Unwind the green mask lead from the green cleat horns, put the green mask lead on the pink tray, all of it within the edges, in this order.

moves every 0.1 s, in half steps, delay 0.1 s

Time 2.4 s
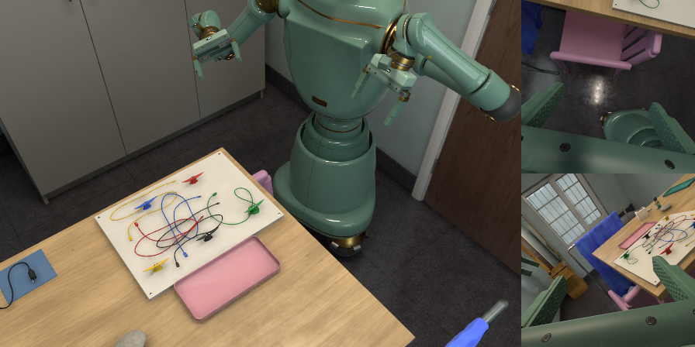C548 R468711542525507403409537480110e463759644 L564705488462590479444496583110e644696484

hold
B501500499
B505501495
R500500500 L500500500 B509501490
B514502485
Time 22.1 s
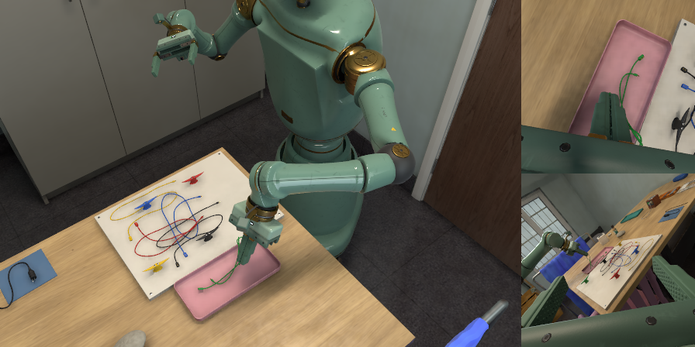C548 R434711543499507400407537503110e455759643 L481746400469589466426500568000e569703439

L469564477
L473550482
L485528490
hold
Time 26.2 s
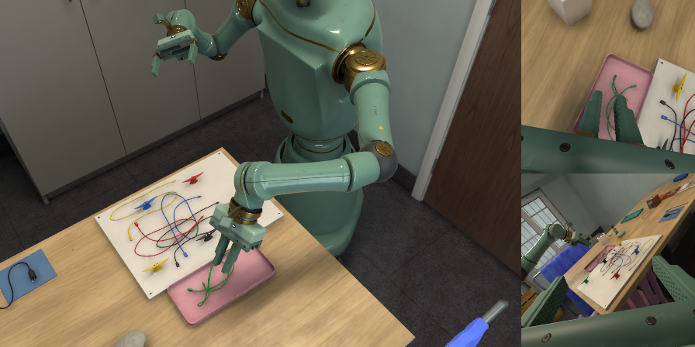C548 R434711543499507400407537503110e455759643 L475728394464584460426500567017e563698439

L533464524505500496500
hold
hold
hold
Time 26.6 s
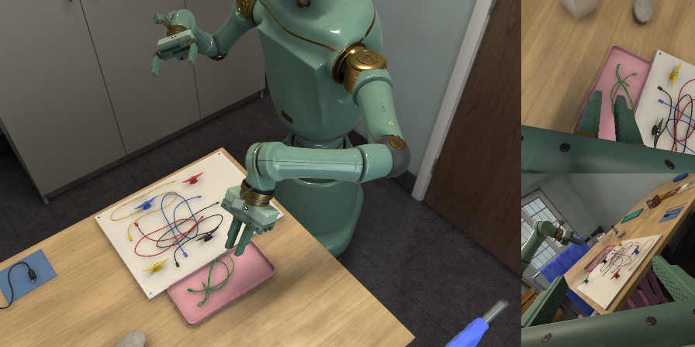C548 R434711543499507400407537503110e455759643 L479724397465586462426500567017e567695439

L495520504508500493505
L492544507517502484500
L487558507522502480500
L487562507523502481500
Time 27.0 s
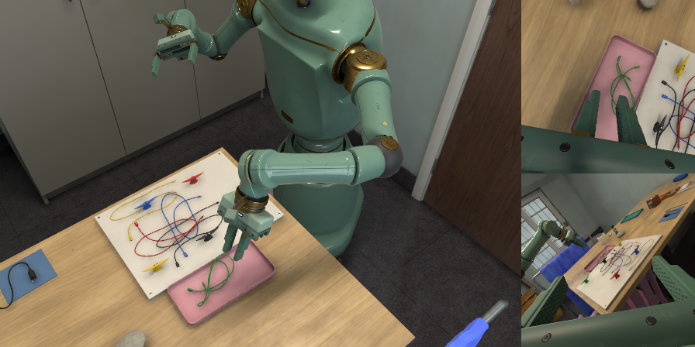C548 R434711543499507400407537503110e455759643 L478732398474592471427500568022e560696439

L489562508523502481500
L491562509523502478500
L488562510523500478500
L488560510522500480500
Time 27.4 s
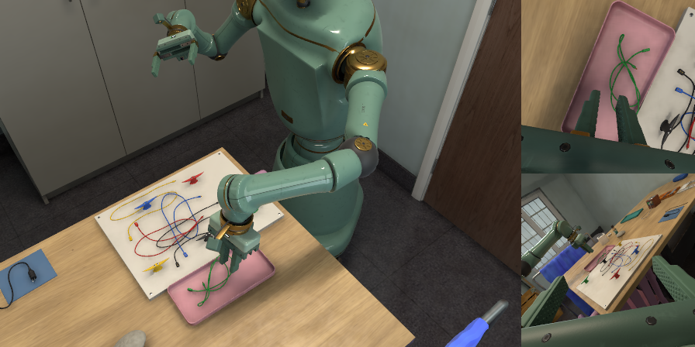C548 R434711543499507400407537503110e455759643 L475745400489599488427500569022e546698441

L492554507518502482500
L495544506514502487500
L496532503
L499522502
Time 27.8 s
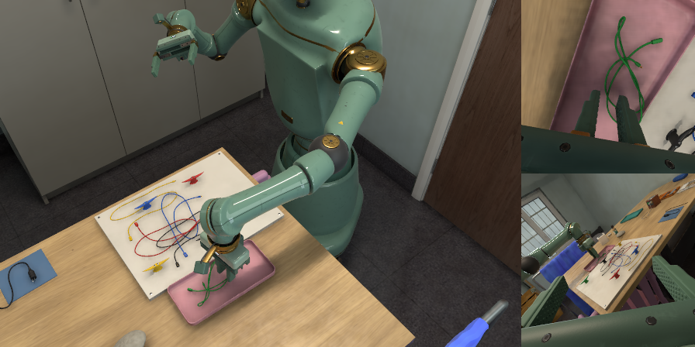C548 R434711543499507400407537503110e455759643 L474755401498600498428500569022e533700445

L502512501
hold
hold
hold
hold
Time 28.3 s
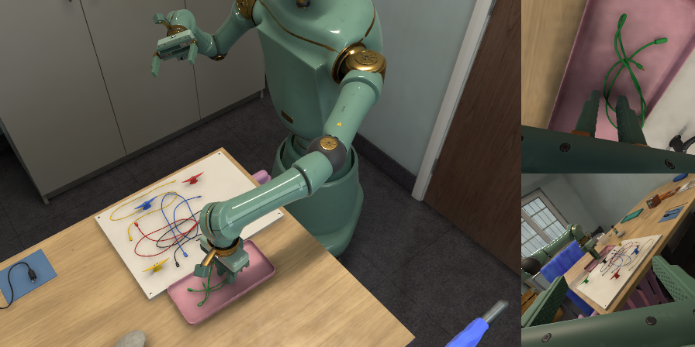C548 R434711543499507400407537503110e455759643 L474757401498600498428500569022e533701445

hold
L501498498
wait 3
L500502500
L500506500
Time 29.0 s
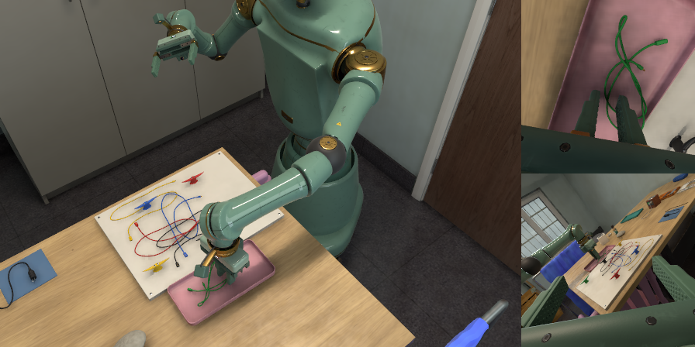C548 R434711543499507400407537503110e455759643 L474757400498600498428500569022e533701446

L500510500
L500510500
L502510501
L502512501
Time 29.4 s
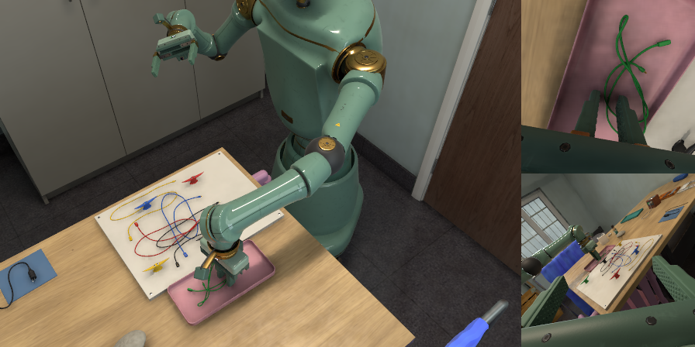C548 R434710543499507400407537503110e455759643 L474759400498600497428500569022e533702446

L502500501
hold
hold
hold
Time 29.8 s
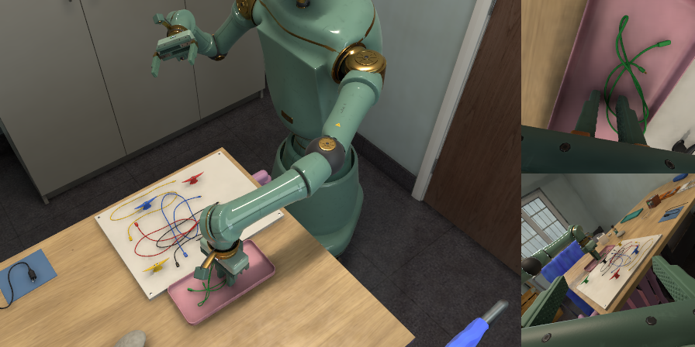C548 R434711543499507400407537503110e455759643 L474759400498600498428500569022e533702446

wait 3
L501502503
hold
L500504500
hold
hold
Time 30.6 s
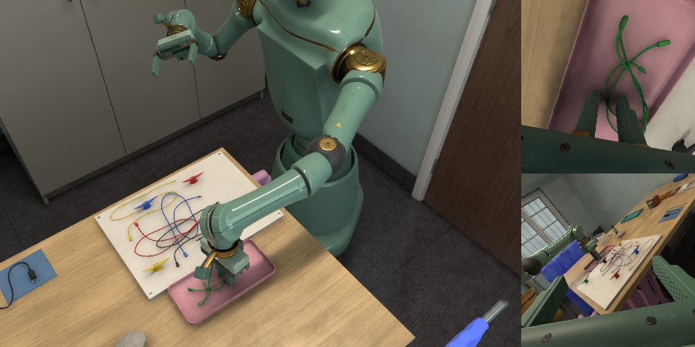C548 R434710543499507400407537503110e455759643 L474759400498600498428500569022e533702446

L500502500502500501478
hold
hold
hold
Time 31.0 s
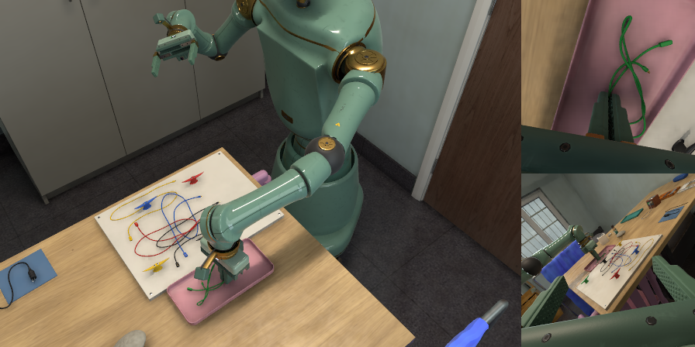C548 R434711543499507400407537503110e455759643 L474759400498600498428500569001e532702446

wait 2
L501494498
L505488496
L510488489497498501500
L514494482
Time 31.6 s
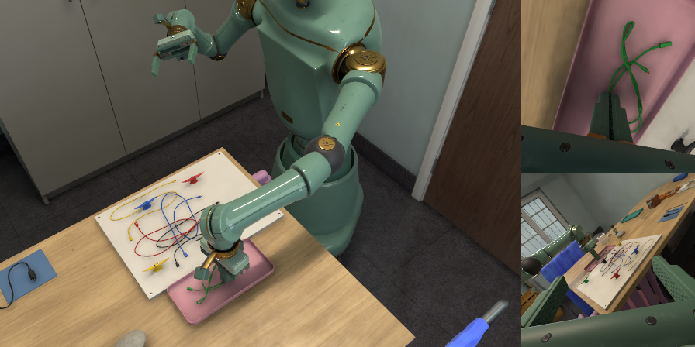C548 R434711543499507400407537503110e455759643 L474757400498600498428500569001e533701445

L514500480499498502500
L514504482498498504500
L510502489
hold
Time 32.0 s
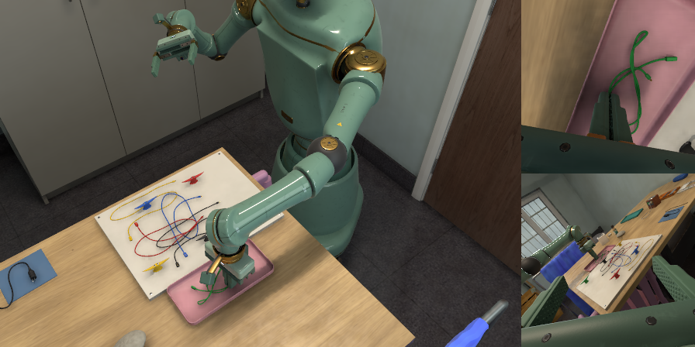C548 R434711543499507400407537503110e455759643 L477758396497600497427500568001e535701445

hold
hold
hold
hold
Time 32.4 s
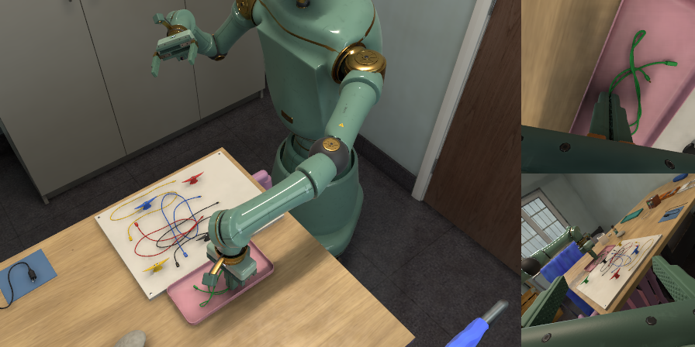C548 R434711543499507400407537503110e455759643 L477758395496600496427500568001e535701445

hold
hold
L500500500500500500515
hold
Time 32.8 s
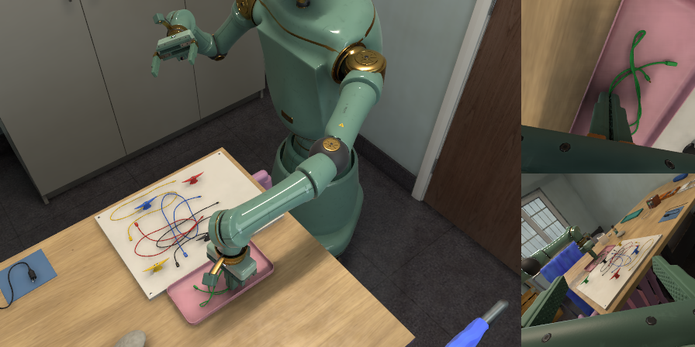C548 R434711543499507400407537503110e455759643 L477758395496600496427500568001e535701445

hold
hold
hold
hold
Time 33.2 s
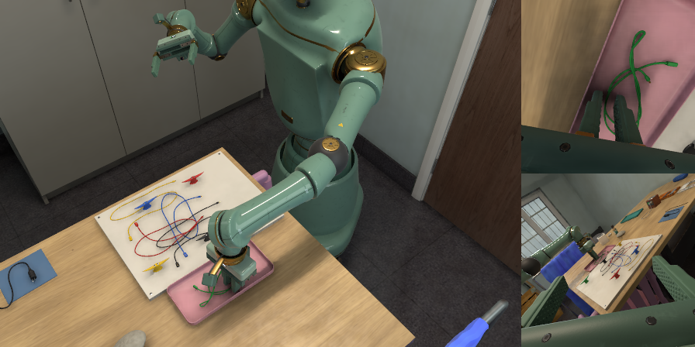C548 R434711543499507400407537503110e455759643 L477758395496600497427500568016e534701445

L502484501497498501500
L505456503493498505500
L512432506487500512500
L522418514480500517500
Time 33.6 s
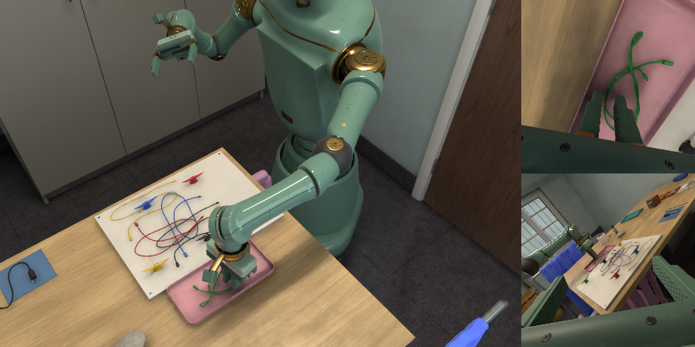C548 R434711543499507400407537503110e455759643 L478752396494600493426500567016e543698442

L531412523475500523500
L540412527472498524500
L542416528474498525500
L539422529477500522500
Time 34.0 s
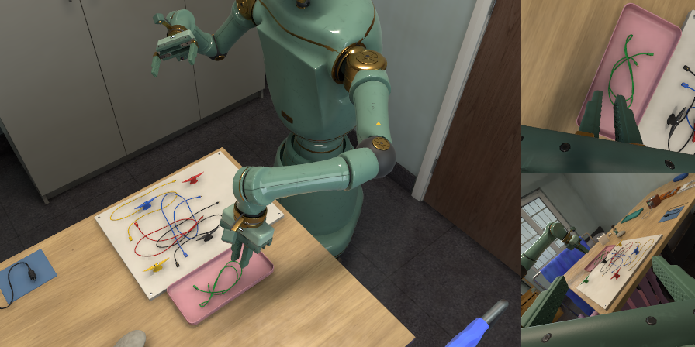C548 R434711543499507400407537503110e455759643 L484734401478594474426501567016e568695439

L529440522482500518500
L514468512
hold
L500500500500500500500
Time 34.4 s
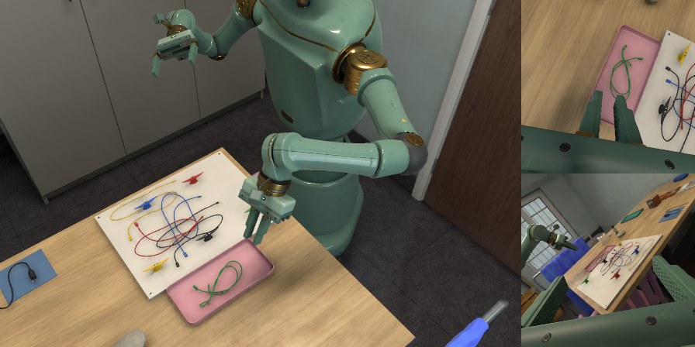C548 R434710543499507400407537503110e455759643 L489724404468588465426500567016e576694439

hold
hold
hold
hold
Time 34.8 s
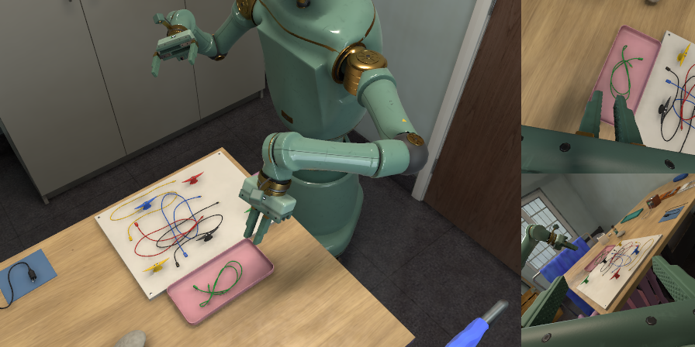C548 R434711543499507400407537503110e455759643 L489724404468588465425500567016e576694439

hold
hold
hold
hold
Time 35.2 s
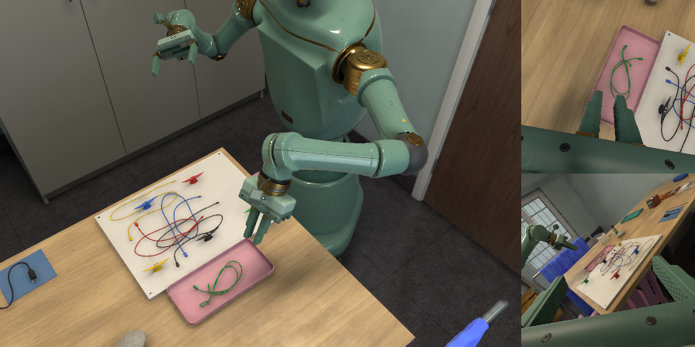C548 R434711543499507400407537503110e455759643 L489724404468588465425500567016e576694439

hold
hold
hold
hold
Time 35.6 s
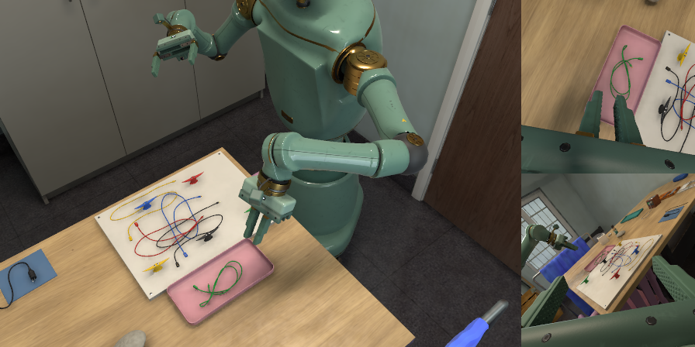C548 R434711543499507400407537503110e455759643 L489724404468588465426500567016e576694439

done
